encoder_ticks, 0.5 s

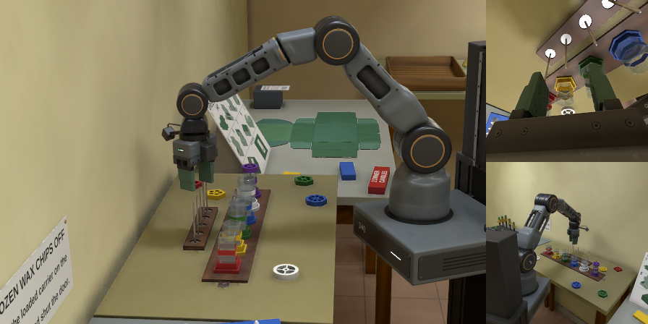R joints 15 33 85 0 63 39, 555 -137 142, -1 0 -100, -82 -58 0, 54. Torso joints 496. Base. Camera 955 1569 758, -27 -91 -31, -95 30 -3
2224,2420,3014,2048,2761,2493,54,496,0,0,2048

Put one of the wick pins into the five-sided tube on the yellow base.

2227,2433,3014,2053,2743,2494,22,496,0,0,2048
